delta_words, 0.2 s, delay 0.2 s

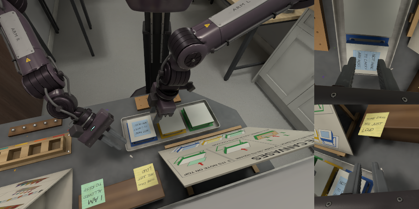R -110 510 188, 71 63 -30, -65 42 -63, 17. L 2 503 294, -25 97 -7, 27 0 -96, 36. Base. Camera 1415, 2 83 56, 100 -2 0

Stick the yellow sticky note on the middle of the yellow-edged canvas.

R right 5 down 3 near 20 tipaway 13 cw 9 tipright 6 L right 0 B500500500
